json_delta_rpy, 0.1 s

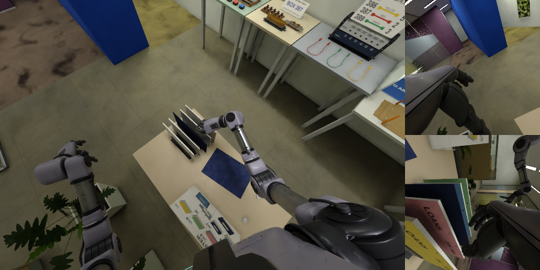R 545 -158 1058, 71 27 -65, -36 93 0, 40, tips 15 19 124, 23 75 125, 5 75 126, -11 40 66, -27 37 60. L 574 432 1165, 14 -6 -99, -92 -39 -11, 96, tips 15 12 123, 26 -105 124, 5 -106 125, -16 -106 122, -40 -102 103. Base. Camera 211 -21 1820, 34 -14 -93, -37 -93 0

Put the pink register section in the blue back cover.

{"base": {"forward": -3.1, "left": -4.3, "turn_left": 0.9}}
